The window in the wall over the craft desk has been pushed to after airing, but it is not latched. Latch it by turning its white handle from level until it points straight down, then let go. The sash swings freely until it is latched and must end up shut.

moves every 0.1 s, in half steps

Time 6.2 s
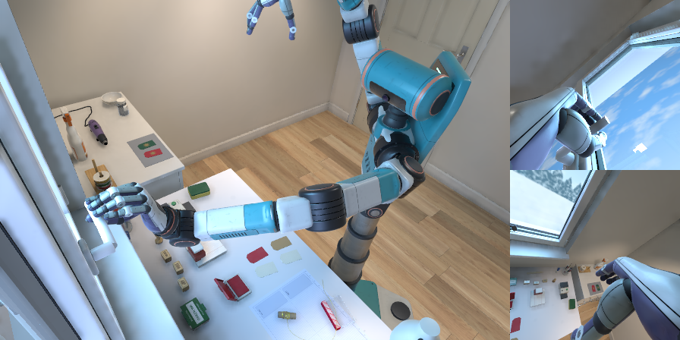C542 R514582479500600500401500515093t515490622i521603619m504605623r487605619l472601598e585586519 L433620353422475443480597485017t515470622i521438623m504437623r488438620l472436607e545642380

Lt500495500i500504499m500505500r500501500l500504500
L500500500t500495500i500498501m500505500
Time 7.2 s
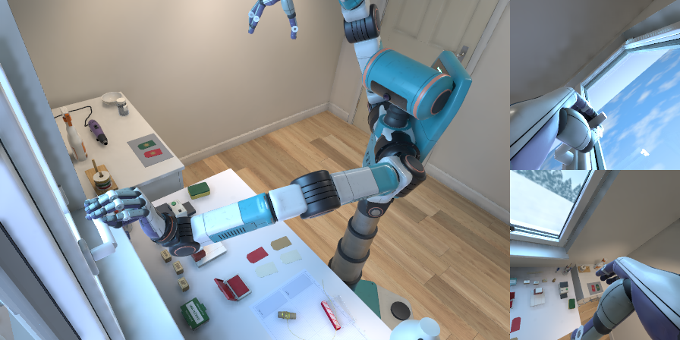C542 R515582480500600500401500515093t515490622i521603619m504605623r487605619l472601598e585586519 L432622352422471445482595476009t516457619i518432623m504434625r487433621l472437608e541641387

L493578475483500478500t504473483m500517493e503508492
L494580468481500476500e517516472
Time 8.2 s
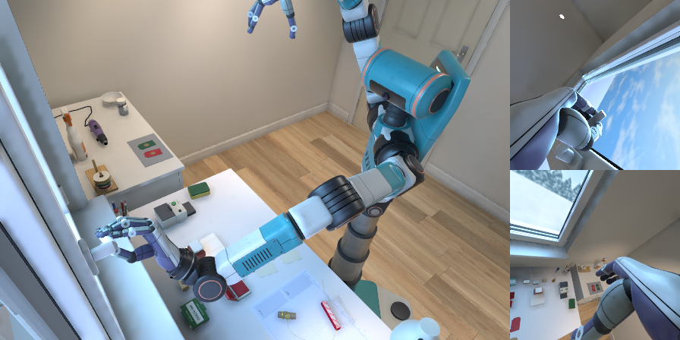C542 R514582481500600499401500515093t515490622i521603619m504605623r487605619l472601598e585586519 L437637346412478459516569429009t517454617i521428624m503431625r487430622l472434608e551636375

L524556435478496472500
L526550432476496473500
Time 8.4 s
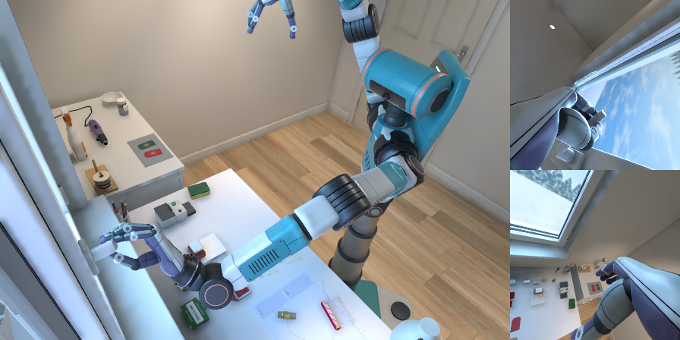C542 R514582481500600499401500514093t515490622i521603619m504605623r487605619l472601598e585586519 L438640343410481461522558422009t517453617i521428624m503431625r487430622l472434608e553634374

L530544430476496473500
L533540427479496474500
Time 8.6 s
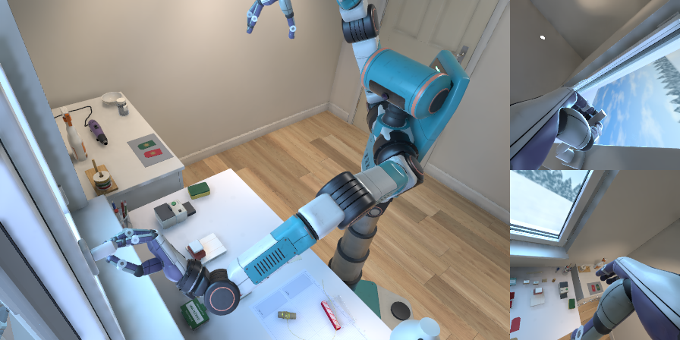C542 R514582482500600499401500515093t515490622i521603619m504605623r487605619l472601598e585586519 L440641341408484463526546415009t517453617i521428624m503431626r487430622l472434608e555632373

L535534425479496474500
L537528425479494474500
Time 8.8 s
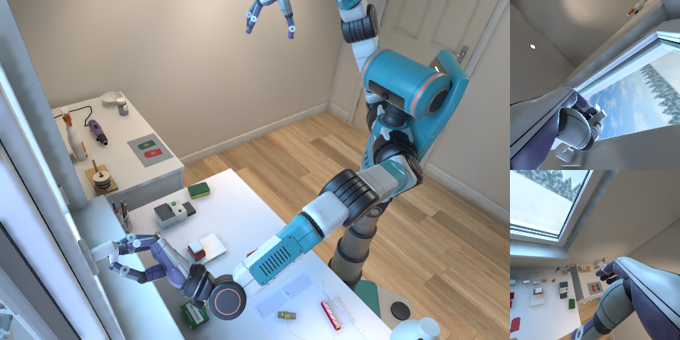C542 R513582482500600499401500515093t515490622i521603619m504605623r487605619l472601598e585586519 L442643338407488465530534411009t517453617i521428624m503431626r487430622l473433608e557630373

R506498481 L537522425479494476500
L539516425477494477500
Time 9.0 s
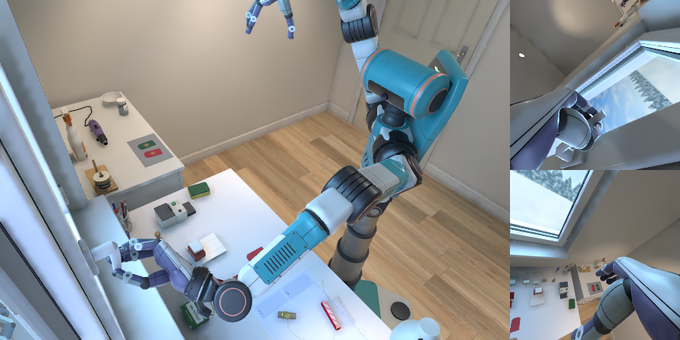C542 R513582482500600499401500515093t515490622i521603619m504605623r487605619l472601598e585586519 L444643336407491466532524408009t517453617i521428624m503431626r487430622l473433608e558627373

L541510424477494477500
R506498481 L539506427479494478500e504494500
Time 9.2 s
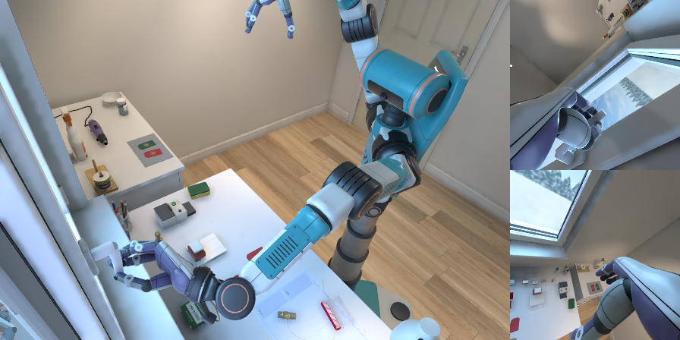C542 R513582482500600499401500515093t515490622i521603619m504605623r487605619l472601598e585586519 L446643333406496467533508406009t518453617i521427624m503431626r487430622l473434608e557625374

R507498477 L539504427486492484500
R513496476 L536500435495492491500
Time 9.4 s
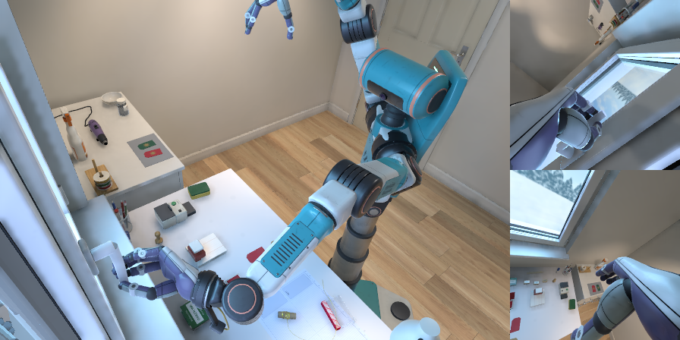C542 R513582481500600499401501514093t515490622i521603619m504605623r487605619l472601598e585586518 L448644330406499466534499406009t517452617i522426624m503428626r487427622l473431608e558624375

R512496484 L524500449502494498500
R511496489 L522502453t503480487r501518495
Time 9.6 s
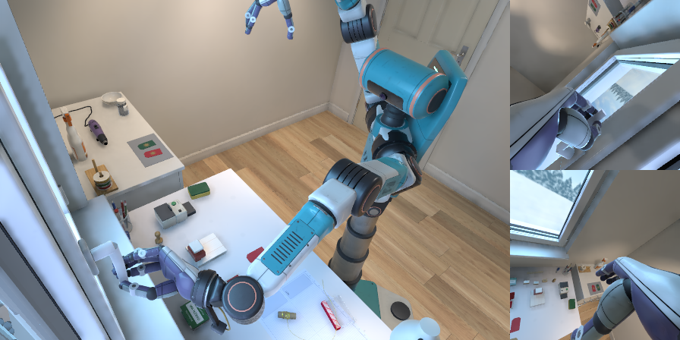C542 R513582481500600499401501514093t515490622i521603619m504605623r487605619l472601598e585586519 L448644330406500466534497406009t517451616i522426624m503428626r487427622l473431608e558624375

R510496485 L519502455
hold
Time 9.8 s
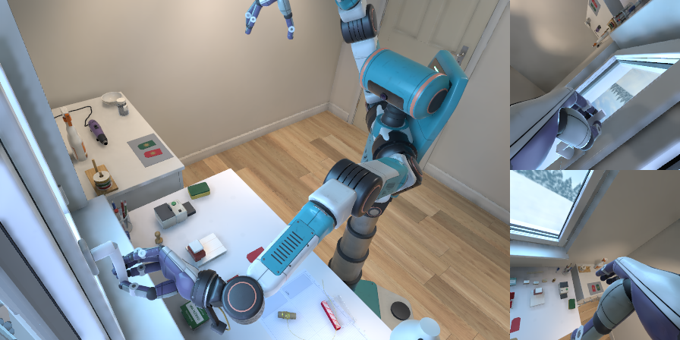C542 R513582481500600499401500514093t515490622i521603619m504605623r487605619l472601598e585586519 L448644330406500466534497406009t517451617i522426624m503428626r487427622l473431608e558624375

L520502453
Lr501517495
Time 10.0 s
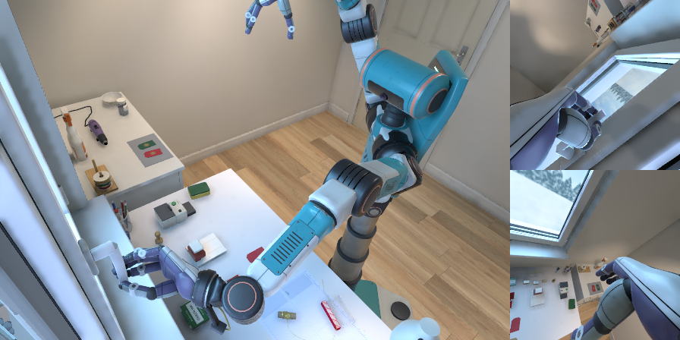C542 R513582481500600499401500515093t515490622i521603619m504605623r487605619l472601598e585586519 L448644330406500466534497406009t517451617i522426624m503428626r487427622l473431608e558624375

L521502455t502485490i499525495m501517494r501510498l500506500
L520502463t501495497i499508499m500506498r500504499l500502500
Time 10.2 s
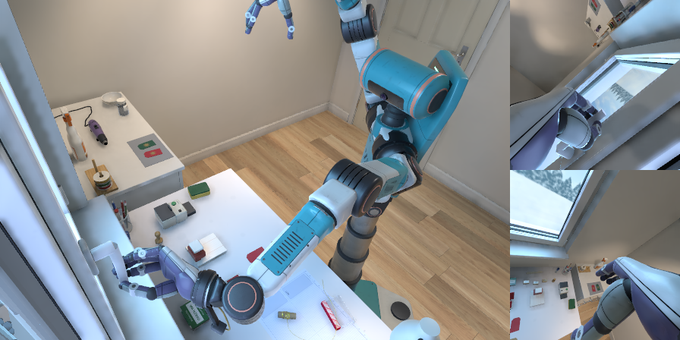C542 R513582481500600499401500515093t515490622i521603619m504605623r487605619l472601598e585586519 L448644330406500466534497406010t517451616i522425624m504428626r487426622l473430608e558624375

L517502474t500501500i500499500m500499500r500500501l499500500e515494490
L510502485r500501500l499499500e513494490
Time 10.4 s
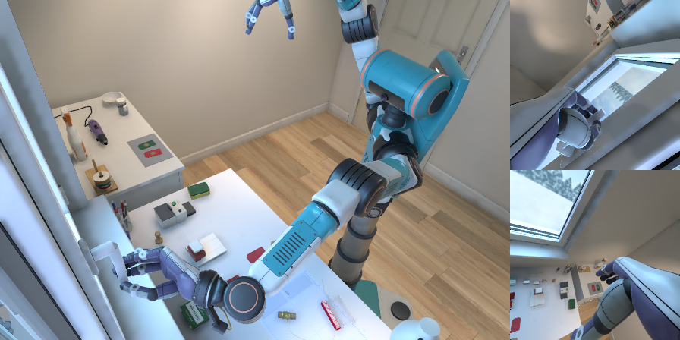C542 R513582480500600500401500514093t515490622i521603619m504605623r487605619l472601598e585586519 L449644329407500464536498407014t517451616i522421624m503423627r487422623l473428608e559622375

L501502496t500503501i500502500r500502500l499499500e507498495
L495502505i500503500m500503499r500503499l499499500e503502496
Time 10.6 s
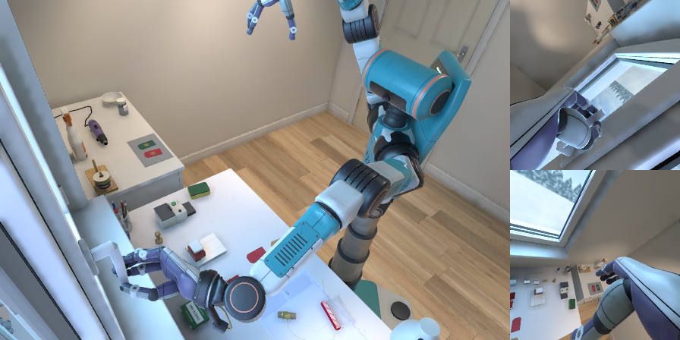C542 R514582479500600500401500514093t515490622i521603619m504605623r487605619l472601598e585586519 L449644329407500464536499407015t517452616i522421624m503423627r487422623l473427608e560622375

L489500511t500504501i500501500m500501499r500500499l500498500e502502498
L492500515t499512503i500499499m500499498r501499498l500494499e504496500
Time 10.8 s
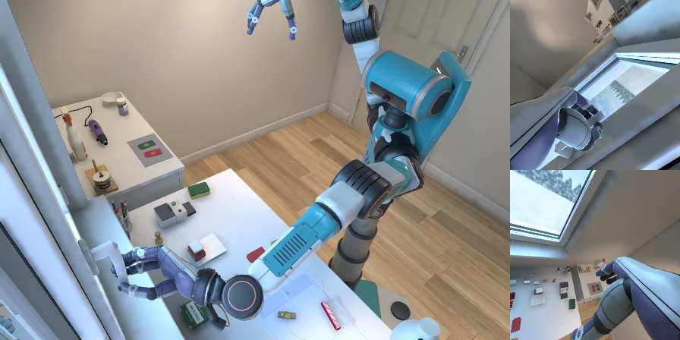C542 R514582479500600500401500514093t515490622i521603619m504605623r487605619l472601598e585587519 L448644330407500463537500407017t517456618i522423624m503425626r487423622l472426608e560622374

L500498520t498521504m500498498l501495499e512486499
L517496526t498528503i499497499m501497497r501498498l500495499e531470492
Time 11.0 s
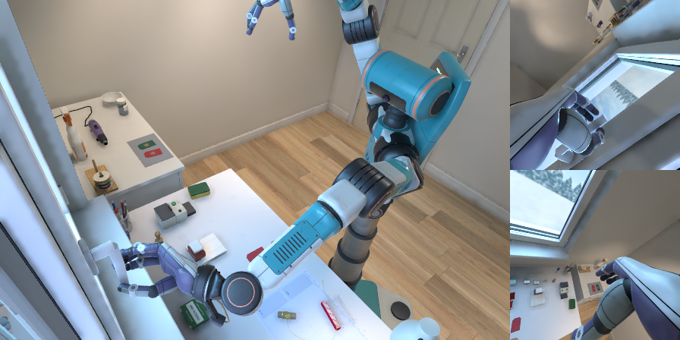C542 R514582479500600500401500515093t515490622i521603619m504605623r487605619l472601598e585587519 L448644333407500463537500407031t516468620i522421623m503424624r487422621l473422607e561620374

L536498534t499526502i499495500m501495498r500496499l500495499e553458487
L558498545t500517501i499492500m500492499r500493499l499493499e578448482
